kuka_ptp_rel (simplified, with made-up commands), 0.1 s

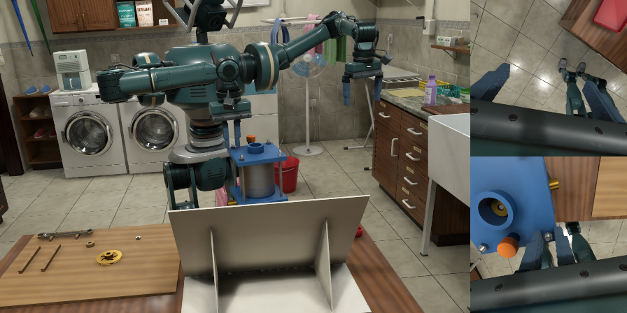R joints 97 27 -88 104 -83 93 -94, 420 -67 1109, -1 0 -100, -17 -99 0, 19. L joints -18 116 22 105 114 -85 23, 395 406 1168, 0 0 -100, 0 -100 0, 110. Torso joints 486. Base. Camera 1488 -484 1463, -88 35 -33, 39 92 -6

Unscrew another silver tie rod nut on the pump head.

R: PTP_REL {A1 0.21, A2 0.01, A3 -0.28, A4 -0.09, A5 0.10, A6 -0.26, A7 11.93}
L: PTP_REL {A1 -0.10, A2 0.06, A3 0.04, A4 -0.06, A5 0.03, A6 0.04, A7 -0.02}
